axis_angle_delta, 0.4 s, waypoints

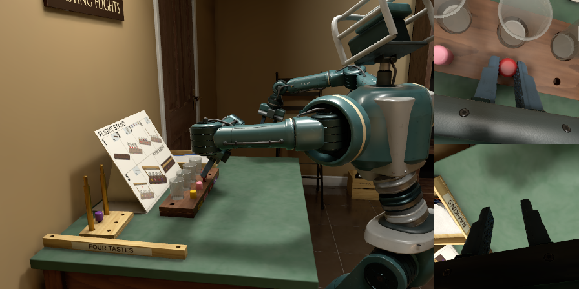R 623 -160 138, 24 18 -95, -78 -54 -30, 35. L 536 250 67, 41 33 -85, 64 -77 1, 20. Base. Camera -461 1009 488, 75 -62 -25, -64 -77 -3

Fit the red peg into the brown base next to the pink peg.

left position: -0.2 -0.3 -0.1; gripper: 0.0
base: 0.0 0.0 0.0
